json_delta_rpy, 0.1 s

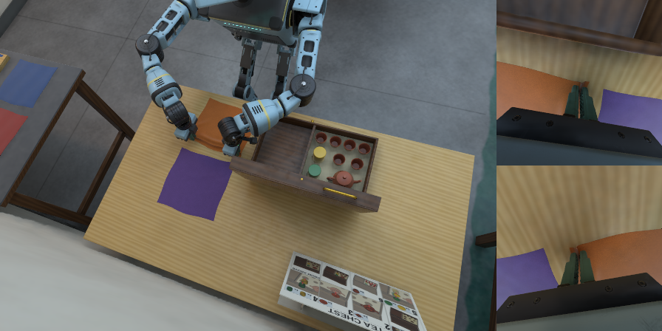R 627 -109 13, 1 0 -100, -100 4 -1, 6. L 638 107 13, 0 -1 -100, 100 -5 0, 5. Base. Camera 1070 459 1222, -30 -22 -93, -33 94 -11

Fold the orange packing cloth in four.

{"right": {"grip": 0.07}, "left": {"grip": 0.07}}
